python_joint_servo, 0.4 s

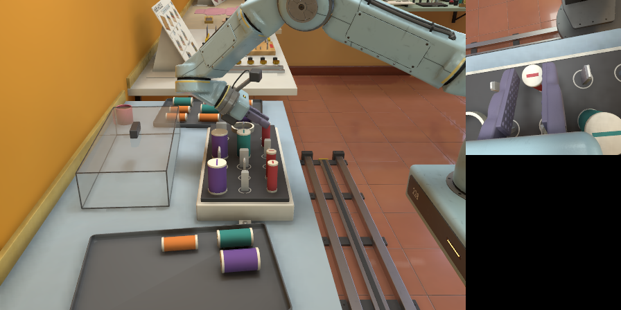R joints 17 62 -12 72 -56 123 -67, 485 -248 119, -84 0 -54, -1 100 1, 24. Torso joints 523. Base. Camera 547 761 514, 1 -90 -43, -100 -1 0
arm.servo_j([0.293, 1.077, -0.204, 1.254, -0.970, 2.152, -1.172])
arm.gripper.move(0.024)
torso.move(0.523)
base.move(0.000, 0.000, 0.000)

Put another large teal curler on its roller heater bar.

arm.servo_j([0.226, 0.889, -0.136, 1.451, -0.782, 1.922, -0.946])
arm.gripper.move(0.039)
